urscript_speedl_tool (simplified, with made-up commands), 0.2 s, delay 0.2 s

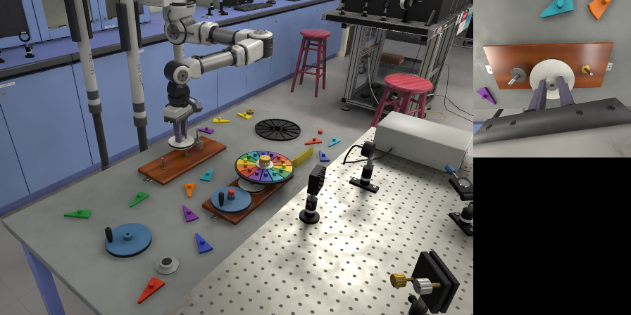R -174 597 1112, 0 100 -1, -45 -1 -89, 23. Base. Camera 693, 1 52 85, 100 -2 0

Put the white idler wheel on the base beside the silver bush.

speedl(in_tool([0.001, -0.003, 0.006, 0.00, 0.00, 0.00]), a=5)
rq_move(214)
set_base([0.000, 0.000, 0.00])
